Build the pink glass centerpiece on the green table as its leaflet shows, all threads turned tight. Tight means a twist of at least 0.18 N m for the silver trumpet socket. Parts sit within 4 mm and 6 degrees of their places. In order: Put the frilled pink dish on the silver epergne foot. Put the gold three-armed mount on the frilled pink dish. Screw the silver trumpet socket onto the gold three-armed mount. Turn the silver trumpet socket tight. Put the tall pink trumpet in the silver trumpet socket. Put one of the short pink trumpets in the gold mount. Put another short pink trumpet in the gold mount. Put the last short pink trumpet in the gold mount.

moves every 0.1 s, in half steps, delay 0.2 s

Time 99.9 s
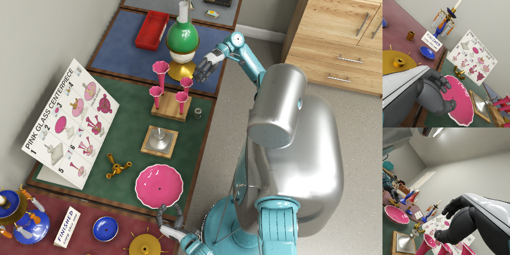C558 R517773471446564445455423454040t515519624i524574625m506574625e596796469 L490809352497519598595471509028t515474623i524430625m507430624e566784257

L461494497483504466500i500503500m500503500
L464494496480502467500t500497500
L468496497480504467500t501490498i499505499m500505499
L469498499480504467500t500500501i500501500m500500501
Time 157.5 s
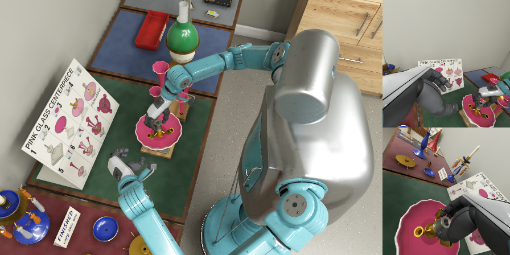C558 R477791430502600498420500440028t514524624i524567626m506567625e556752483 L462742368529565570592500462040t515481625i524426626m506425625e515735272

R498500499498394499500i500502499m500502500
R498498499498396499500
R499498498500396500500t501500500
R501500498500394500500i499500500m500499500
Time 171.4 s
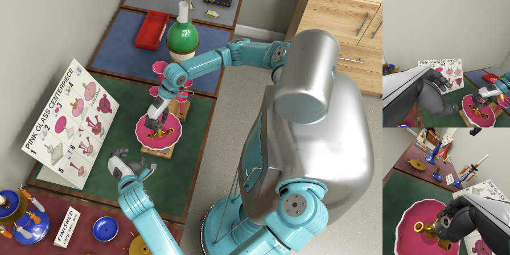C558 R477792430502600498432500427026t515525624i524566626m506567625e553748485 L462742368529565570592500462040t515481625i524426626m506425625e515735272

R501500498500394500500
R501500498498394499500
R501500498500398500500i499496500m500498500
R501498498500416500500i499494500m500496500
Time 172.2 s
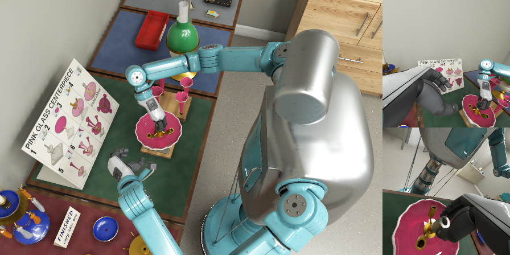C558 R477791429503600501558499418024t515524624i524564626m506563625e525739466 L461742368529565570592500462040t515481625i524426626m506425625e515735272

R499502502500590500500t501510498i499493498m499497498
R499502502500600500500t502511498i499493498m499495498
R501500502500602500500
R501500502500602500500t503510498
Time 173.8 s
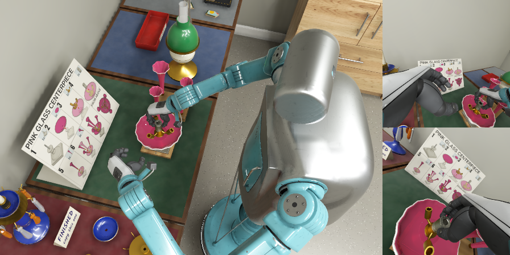C558 R477792430499600497410500543022t512527624i525563625m506564625e554764466 L461742368529565570592500462040t515481625i524426626m506425625e515735272

R504500499502560501500
R506500502502534499500t501507498i499496499m500490497e489504459
R506500502501514498500
hold
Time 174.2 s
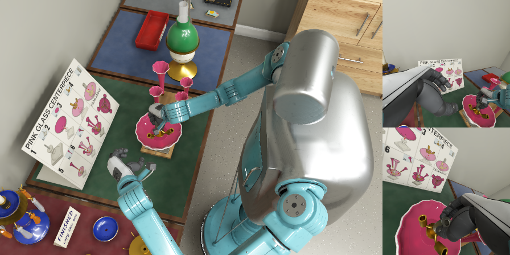C558 R476792429496600498448500585020t517528624i524560625m506566625e547767450 L461742368529565570592500462040t515481625i524426626m506425625e515735272

hold
R502500501500500500500
hold
hold
hold
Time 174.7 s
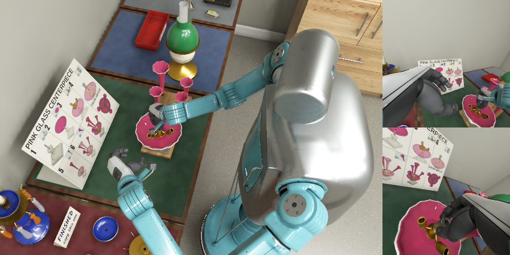C558 R476792430497600499452500588020t516527624i524560625m507565626e547768447 L461742368529565570592500462040t515481625i524426626m506425625e515735272

R500500500500500500500
hold
Rt501509498i499498499m499491496
hold
R500500500500500500500
hold
Rt501509498i500499500
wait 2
R504500499501486498500t500505499i500499500m500495498
R509500498501470498500t500501500i499500500m500499500
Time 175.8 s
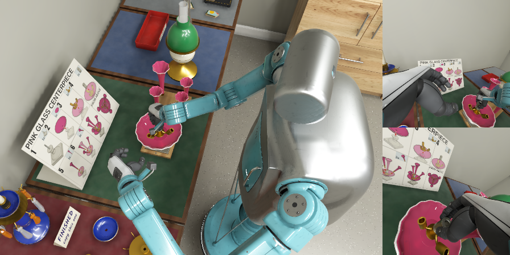C558 R476792430497600499452500588020t516527624i524560625m507564625e547767447 L461742368529565570592500462040t515481625i524426626m506425625e515735272

R508500500500460500500t500499500i500501500m500501500
R506500500500458500500t499498500i500501499m500501500
R504500499500458500500t499497500i500501499m500502499
R502500499500458500500t499504500i499497499m500497499
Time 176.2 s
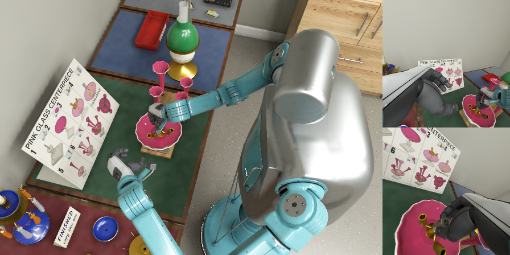C558 R476792430497600498437500578022t517527624i524562626m507566626e550768452 L461742368529565570592500462040t515481625i524426626m506425625e515735272

R500500500500466500500t500514497i498491498m499492497
R500500500500476500500t501524494i498487497m499487496
Rt502525491i498485495m499487495
Rt501522493i498487496m500490496
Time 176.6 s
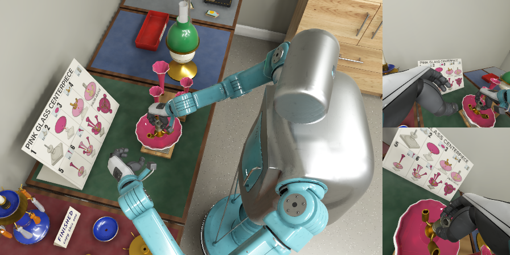C558 R477792430498600498418499557022t516527624i524563625m506566625e554767460 L461742368529565570592500462040t515481625i524426626m506425625e515735272

R501500498t501524492i498486495m500489496
hold
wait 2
R501500498500508500500
R501500498500518500500e489502487
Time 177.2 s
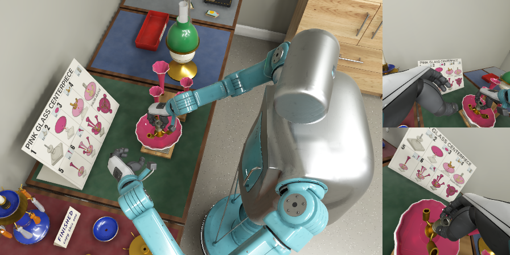C558 R477792430498600498415499553020t517528624i524562625m506564625e554766461 L461742368529565570592500462040t515481625i524426626m506425625e515735272

R501500498500524500500
R501500498500524500500
R500500500500524500500
R500500500500526500500
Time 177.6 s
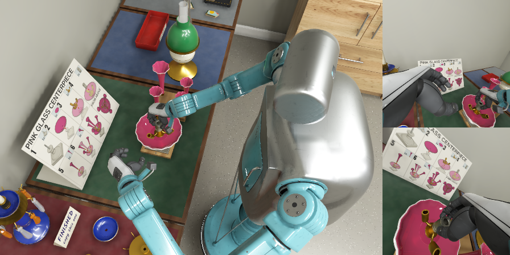C558 R477792430497600498421499561020t515529624i525562625m506565625e553767459 L461742368529565570592500462040t515481625i524426626m506425625e515735272

R502500501500526500500
R502500501500526500500
R502500501501526498500t507523492m499486494
R502500501501526498500
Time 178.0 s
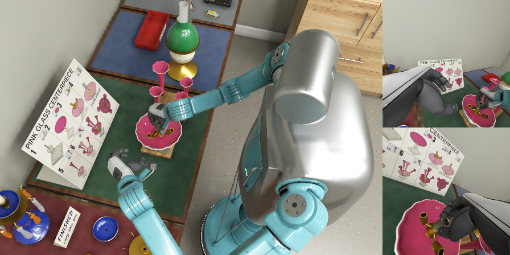C558 R477792429497600498435499576019t511529624i525561625m506566626e551768453 L461742368529565570592500462040t515481625i524426626m506425625e515735272

R502500501500526500500t509523492
R502500501500524500500
R502500501500516500500
hold
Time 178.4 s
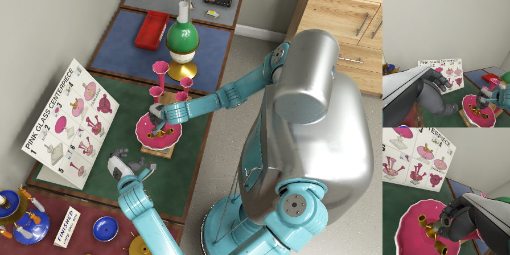C558 R477792430497600499450499586019t512529624i525561625m506565625e548768448 L461742368529565570592500462040t515481625i524426626m506425625e515735272

hold
Rt505518494i497489496m500490496
R502498501t502506499i499496499m500497499
Rt500499500i500501500m500501500
Rt500499500i500501500m500501500
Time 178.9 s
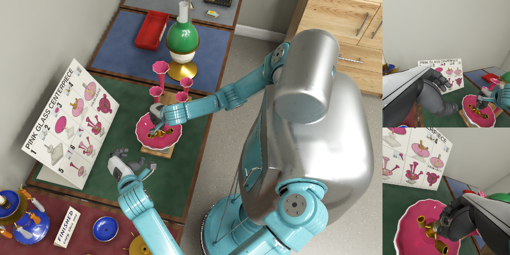C558 R477792430497600499454499589020t514529624i525562625m505565625e547768446 L461742368529565570592500462040t515481625i524426626m506425625e515735272

Rt500498500i500502500m500502500
Rt500498500i500502500m500502500
Rt500497500i500502500m500503500
Rt500498500m500502500
R500500500500496500500m500500499
R500500500500482500500i499502500m500499500
R500500500500468500500t501500500
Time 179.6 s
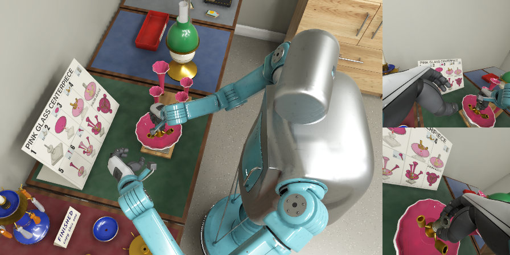C558 R477792430497600499454499589028t514525624i525566626m505570626e547768446 L462742368529565570592500462040t515481625i524426626m506425625e515735272

R500500500500460500500m501500500
R500500500500456500500
R500500500500456500500e517490549
R500500500500460500500t501502500i499496500m500497500
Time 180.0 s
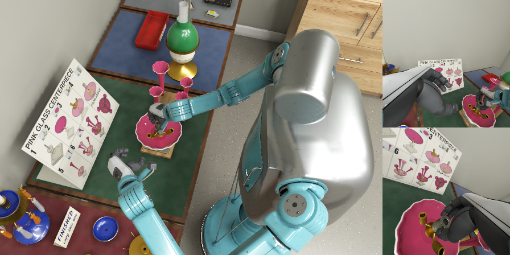C558 R477792430497600499434499575029t514525624i524568626m506569625e550768451 L462742368529565570592500462040t515481625i524426626m506425625e515735272

R500500500498468499500t501504500i499494499m500495500
R500500500498478499500i500494499
R500500500500488500500t500504501i500499500m500501500
Rt501508498i499496499m500496498
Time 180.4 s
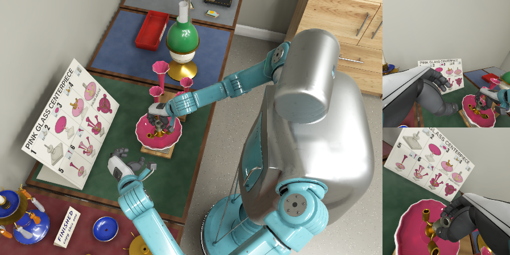C558 R477792430498600498416500555024t515527624i524565625m506567625e553766460 L461742368529565570592500462040t515481625i524426626m506425625e515735272

Rt501517495i498492498m500492497
Rt502524491i498487496m499487495
hold
R500500500500502500500t502524492i498486496m499486495
R500500500500510500500
R499500502500520500500m500487495
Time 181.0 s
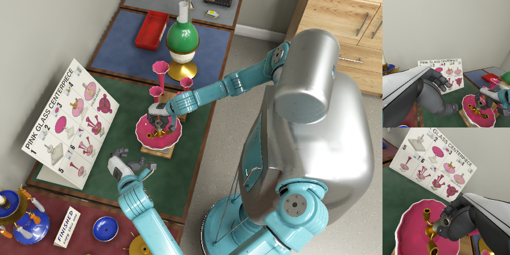C558 R477792429498600498415499552020t515529624i524563625m506566625e554766461 L461742368529565570592500462040t515481625i524426626m506425625e515735272

R500500500500524500500t503524491
R500500500500526500500
R502500501500526500500
R502500501500524500500
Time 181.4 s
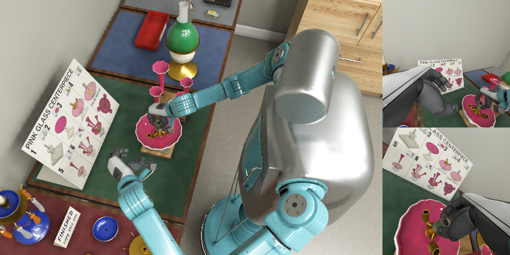C558 R477792429498600498421499561020t514529624i524562625m506565625e553767458 L461742368529565570592500462040t515481625i524426626m506425625e515735272

R502500501500524500500
R502500501500524500500
R501500502501526498500
R501500502501526498500
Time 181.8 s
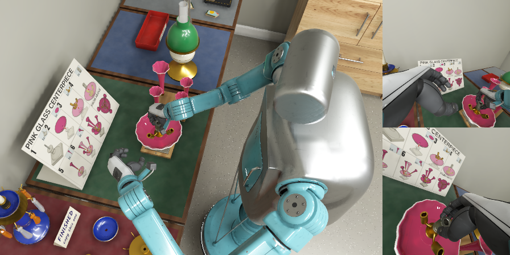C558 R477792429497600498433499574020t513529624i524562625m506566625e551768453 L461742368529565570592500462040t515481625i524426626m506425625e515735272

R504500501500526500500t506524492i498488496
R504500501500524500500
hold
R504500501501506498500
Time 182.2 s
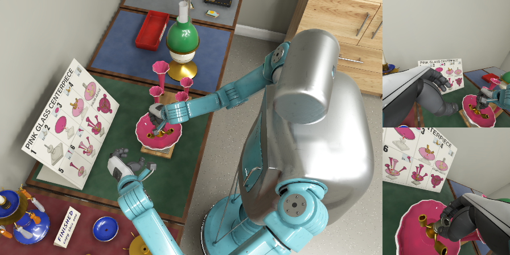C558 R476792429497600499448499585019t513529624i524561625m506566625e548768447 L461742368529565570592500462040t515481625i524426626m506425625e515735272

hold
hold
Rt503518494i498492497m500489496
R504502501t501506499i499497499m500496499
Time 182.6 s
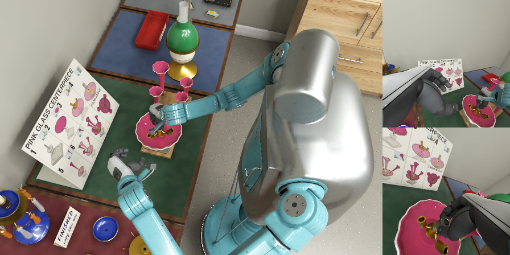C558 R476792429497600499453499589020t514529624i525562625m507566626e547768446 L461742368529565570592500462040t515481625i524426626m506425625e515735272

Rt500499500i500501500m500501500
Rt500499500i500501500
Rt500498500i500502500m500502500
Rt500498500i500502500m500502500
Rt500497500i500502500m500503500
Ri499502500
R500500500500496500500t500499500m500499500
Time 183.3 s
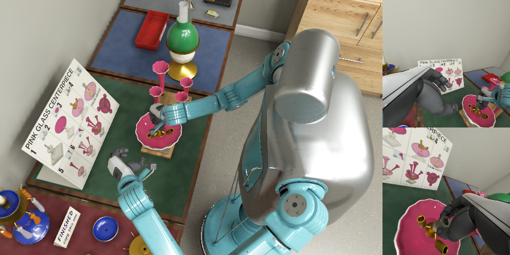C558 R477792430497600499454499589026t514527624i525565626m507569626e548768446 L461742368529565570592500462040t515481625i524426626m506425625e515735272

R500500500500482500500
R500500500500468500500e514498537
R499500502499460502500i500499500
R499500502500456500500i500500499
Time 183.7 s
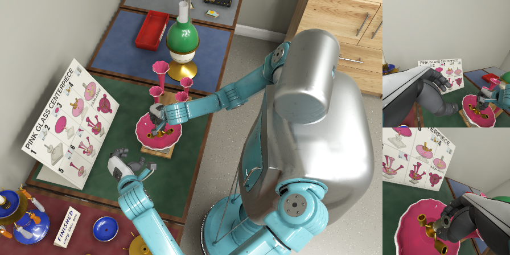C558 R477792429498600499446499584028t514525624i524567626m506569626e548768447 L461742368529565570592500462040t515481625i524426626m506425625e515735272

R500500500500456500500i500502500
R500500500498460499500t501502501i500496500m500496500
R500500500498468499500t501504500m500494499
R500500500500478500500t501505500i500494500
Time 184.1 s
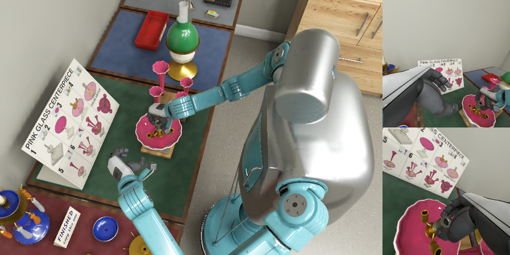C558 R477792430498600499425499566028t514525624i524567625m506569626e552767456 L461742368529565570592500462040t515481625i524426626m506425625e515735272

R500500500500488500500t500501500i500498500m500498500
Rt501511497i499495498m500495498
Rt501520494i498490497m499491496
Rt502527490i497487495m499487494
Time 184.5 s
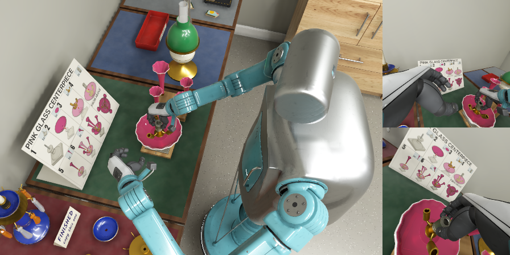C558 R477792430498600498415500552024t515526625i525564626m507566626e554766461 L461742368529565570592500462040t515481625i524426626m506425625e515735272

Rt501522492i498489496m499489495
R500498500500502500500t501517495i498491497m500491496
R500498500500510500500
R500498500500520500500
R502498501500524500500t501518494m500490496
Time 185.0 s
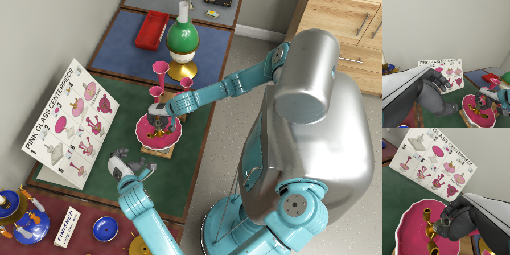C558 R477792429498600498415500553020t515529624i524563625m506565625e554766461 L461742368529565570592500462040t515481625i524426626m506425625e515735272

R502498501500524500500t502521493i498490497m500488496
R502498501500526500500t504523492i498489496m499487495
R502498501500526500500t505524492i498488496m499486495
R501500502500526500500m499485494e487500482
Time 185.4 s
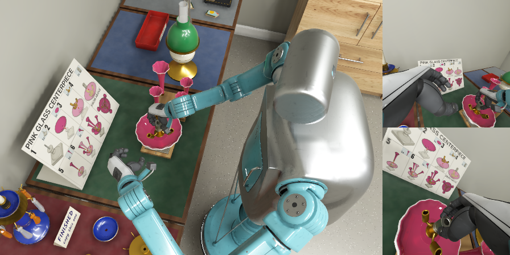C558 R477792429498600498424500565021t513529624i524563625m507566625e553767456 L461742368529565570592500462040t515481625i524426626m506425625e515735272

R501498502500526500500
R502498501500526500500
R502498501500526500500t508524492
R502498501502526501500
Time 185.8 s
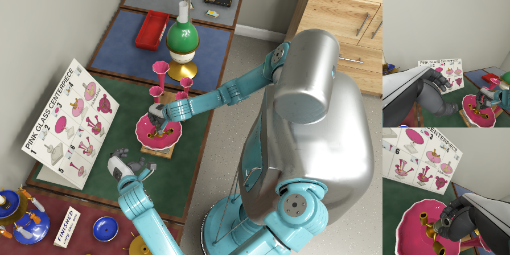C558 R477792429497600498437500577020t511529624i524562625m507566626e550768452 L461742368529565570592500462040t515481625i524426626m506425625e515735272

R504498501500524500500
R504498501501516498500t510524492
hold
hold
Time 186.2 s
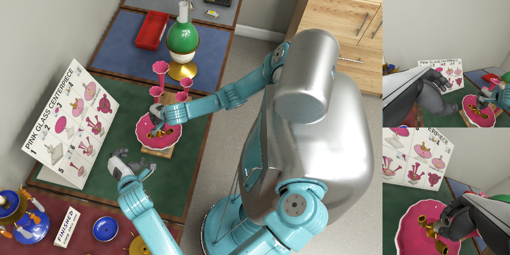C558 R477792429497600499452500588019t510530624i524562625m507566626e548768447 L461742368529565570592500462040t515481625i524426626m506425625e515735272

Rt508518494i498491497m499489495
Rt503506499i499497499m500496499
R502496501t500499500i500501500m500501500
Rt500499500i500501500m500501500
R502498501t500498500i500501500m500502500
Rt500498500i500502500m500502500
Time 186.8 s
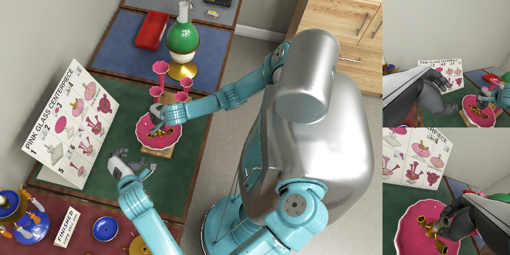C558 R477792430497600499454500589023t511528624i525564625m507568626e547768446 L461742368529565570592500462040t515481625i524426626m506425625e515735272

Rt500497500i499502500m500503500
Rm500502500
R500500500500496500500i499502500m500500499
R500500500500482500500i500501499m500499500
R500500500500468500500
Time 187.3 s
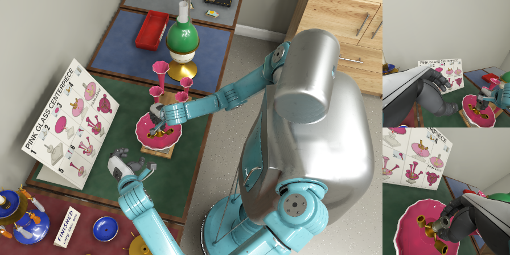C558 R477791430497600499454500589028t510526624i525566625m507570626e547768446 L461742368529565570592500462040t515481625i524426626m506425625e515735272

R500500500499460502500t502500500i500501500
R500500500500456500500t503500501m500499500
R500500500500456500500t504500501e517492549
R500500500500460500500t503502500i500498500m500496499
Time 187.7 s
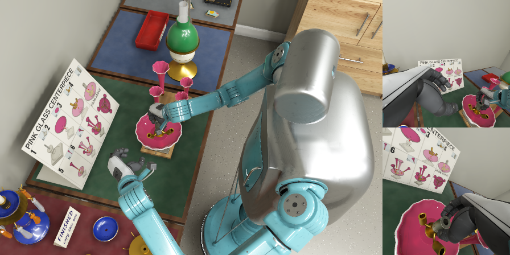C558 R477791430497600499440499580029t510525624i524567625m507570626e550768451 L461742368529565570592500462040t515481625i524426626m506425625e515735272

R500500500498468499500t502506500i500495500m500494499
R500500500498478499500t501506500m500494500
R500500500500488500500t501502500i500495500m499500500
Ri499500500m500499499
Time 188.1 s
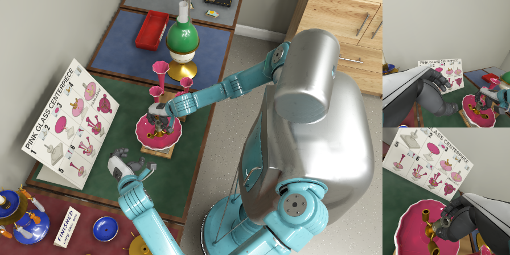C558 R477791430498600498418500557026t514526624i524567625m507567625e553766460 L461742368529565570592500462040t515481625i524426626m506425625e515735272

Rt501511497i499496499m500494498
Rt501520494i498492497m500489496
Rt501520494
R500500500500502500500
R500500500500510500500
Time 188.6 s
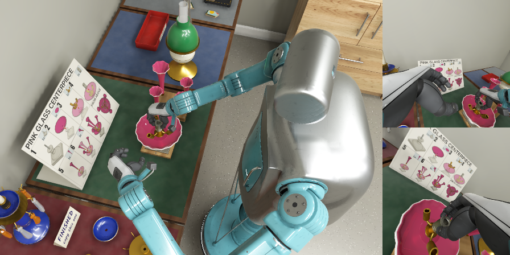C558 R477791429498600498415500552021t515528624i524563625m507566625e554766461 L461742368529565570592500462040t515481625i524426626m506425625e515735272

R500500500500520500500
R500500500500524500500
R501500502500524500500
R501500502500524500500t503521494i499492498m499488496
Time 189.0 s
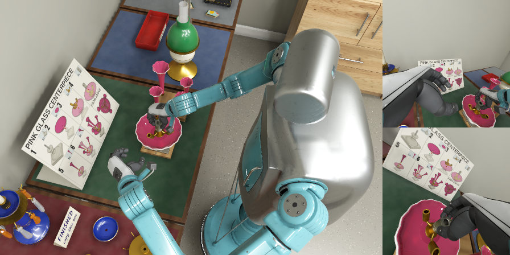C558 R477792429498600498420500560021t514529624i524563625m507566625e553767459 L461742368529565570592500462040t515481625i524426626m506425625e515735272

R501500502500526500500t504523492i499491497m499487495
R501500502500526500500t505526491i498490497m499485494
R501500502500526500500t506525491
R503500503500526500500t507525491
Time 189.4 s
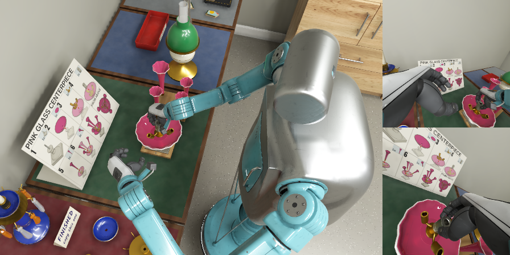C558 R477792429497600498432500573020t512530624i524562625m507567626e551768454 L461742368529565570592500462040t515481625i524426626m506425625e515735272

R503500503500526500500t508525491
R503500503501526498500
R505500504501526498500t509524491m498483493
hold
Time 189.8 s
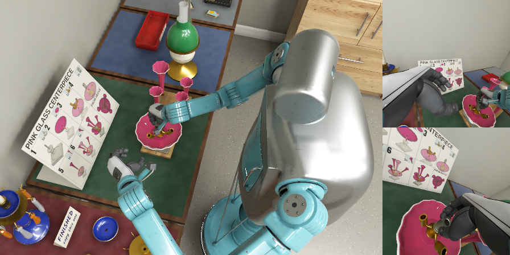C558 R476792429497600498445500584019t511530624i524561625m508567626e549768449 L461742368529565570592500462040t515481625i524426626m506425625e515735272

R505500504
hold
hold
Rt504512497i499495499m499491497
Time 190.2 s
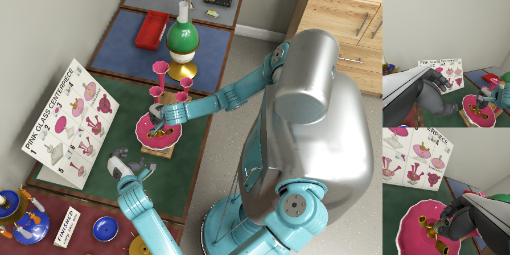C558 R476792429497600499452500588019t512530624i524561625m507567626e548768446 L461743368529565570592500462040t515481625i524426626m506425625e515735272

R505502504t499500500i500499500m500499500
Rt500499500i500501500m500501500
Rt500499500i500502500m500501500
Rt500499500i499502500m500502500
R502502501500502500500t500498500i499502500m500503500
Rt500498499i499502499
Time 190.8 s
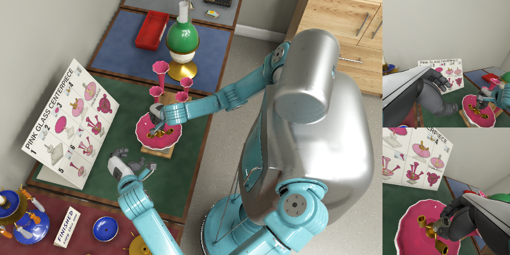C558 R477792430497600499453500588024t512528624i525564625m507569626e548768446 L461742368529565570592500462040t515481625i524426626m506425625e515735272

Rt500498499m500500499
R500500500500496500500t500499500m500499500
R500500500500482500500m500499500e504498522
R500500500500468500500i500499500
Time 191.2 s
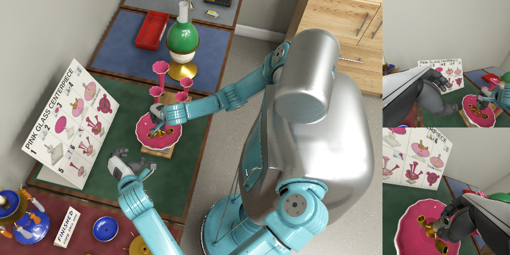C558 R477792430497600499454500589028t512526623i524567625m508572626e548768446 L461742368529565570592500462040t515481625i524426626m506425625e515735272

R499498502500460500500
R500500500500456500500t501500500i500500501m500499500
R500500500500456500500
R500500500500460500500t503502500m499496499
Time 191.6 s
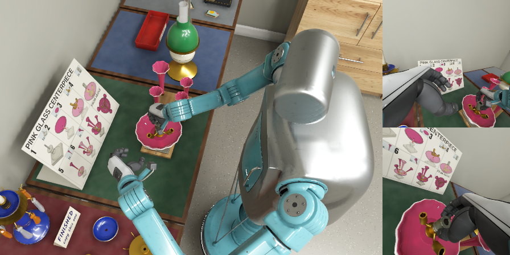C558 R477792430497600498434499575028t512526624i524566625m507571626e550768452 L461742368529565570592500462040t515481625i524426626m506425625e515735272

R500500500500468500500t503504500i500495500m499493499
R500500500500478500500
R500500500498488499500t501499501i500495500m500499500
Rt501503499i499498499m500497499
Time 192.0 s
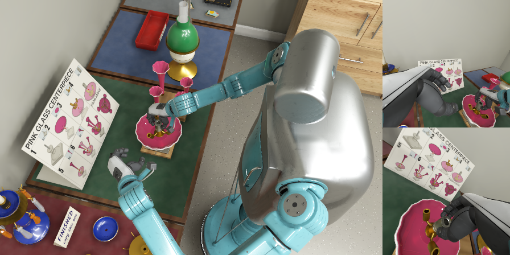C558 R477792430498600498417499556025t514527624i524566625m507568626e554767459 L461742368529565570592500462040t515481625i524426626m506425625e515735272

Rt501514496i499494498m499493497
Rt502524492i498490496m499488495
Rt501518494i499492497m499490496
R500498500500502500500t501517496
R500498500500510500500i499492498
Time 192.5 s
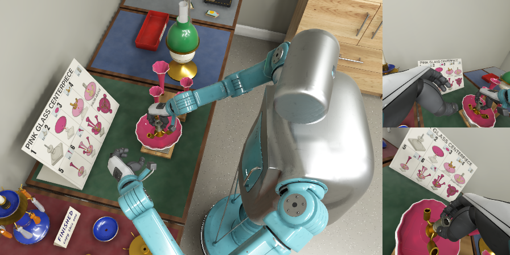C558 R477792430498600497415500552021t515529624i524563625m506566625e554767461 L461742368529565570592500462040t515481625i524426626m506425625e515735272

R500498500500520500500
R500498500500524500500t502516495e488502482
R500500500502524501500t503518494i498491497
R500500500502524501500t504520493i498490497m500488496
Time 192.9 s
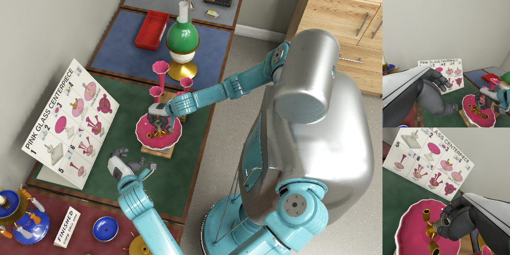C558 R477792429498600497418500558020t514529624i524563625m506566625e554767459 L461742368529565570592500462040t515481625i524426626m506425625e515735272

R502500501500526500500t505523492m500487495
R501500502500526500500t506524491i498489496
R501500502500526500500
R501500502500526500500t508524491m499486494
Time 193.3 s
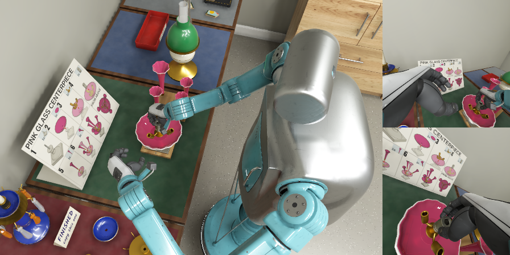C558 R477792429497600498430500571020t511529624i524562625m506566626e551768454 L461742368529565570592500462040t515481625i524426626m506425625e515735272

R501500502500526500500
R503500503501526498500
R505498504501524498500
R505500504500516500500t507522492m499484493
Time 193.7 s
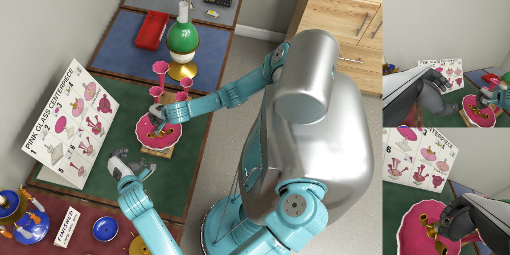C558 R476792429497600498444500583018t513531623i525561624m507567626e549768449 L461742368529565570592500462040t515481625i524426626m506425625e515735272

hold
hold
R505500504501502498500
hold
Rt506517495i498494498m499487495
